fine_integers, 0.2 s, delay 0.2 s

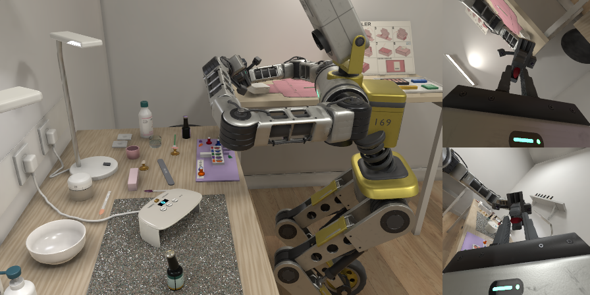R 379 -131 1002, 0 94 34, 50 -30 81, 26. L 381 -115 1005, -17 -95 -24, 81 0 -58, 20. Base. Camera 240 1172 1314, 13 -90 -42, -99 -15 0
37901,-13141,100202,-4075,-15367,-22007,2604,38149,-11535,100453,11407,18528,-15799,2016,0,0,0

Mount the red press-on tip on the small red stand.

37902,-13142,100200,-4088,-15364,-21999,2351,38155,-11518,100449,11409,18532,-15798,1416,0,3,3
